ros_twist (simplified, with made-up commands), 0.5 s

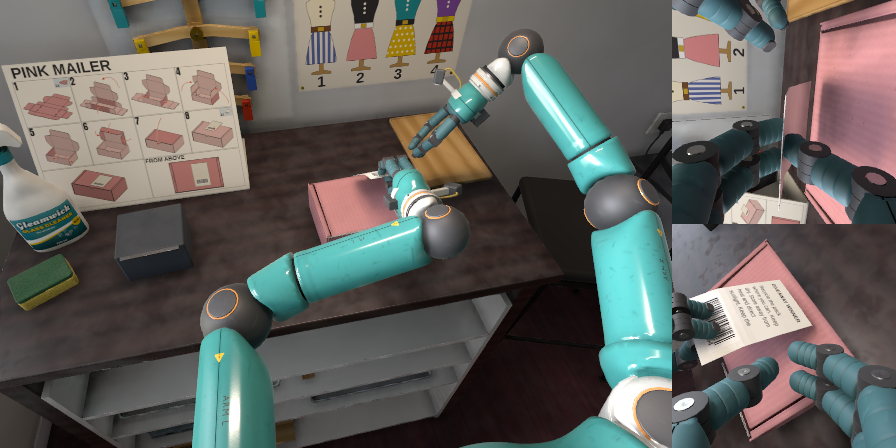R 640 -249 158, 7 66 -75, 77 -52 -38, 6, tips 0 -12 146, 12 11 146, -12 11 147. L 599 -161 154, 91 -17 -37, -37 5 -93, 0, tips 0 6 144, 12 -5 146, -12 -5 146. Base. Camera 113 152 662, 61 -26 -75, -38 -92 1

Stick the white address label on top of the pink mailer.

right_twist: {linear: {x: 0.002, y: 0.008, z: -0.003}, angular: {x: -0.07, y: 0.01, z: 0.00}}
right_gripper: {position: 0.006}
right_thumb: {thumb_x: 0.000, thumb_y: 0.000, thumb_z: 0.000}
right_index: {index_x: 0.000, index_y: 0.000, index_z: 0.000}
right_middle: {middle_x: 0.000, middle_y: 0.000, middle_z: 0.000}
left_twist: {linear: {x: 0.000, y: -0.003, z: -0.005}, angular: {x: 0.00, y: 0.00, z: 0.00}}
left_gripper: {position: 0.000}
left_thumb: {thumb_x: 0.000, thumb_y: 0.000, thumb_z: 0.000}
left_index: {index_x: 0.000, index_y: 0.000, index_z: 0.000}
left_middle: {middle_x: 0.000, middle_y: 0.000, middle_z: 0.000}
cmd_vel: {linear: {x: 0.000, y: 0.000}, angular: {z: 0.000}}
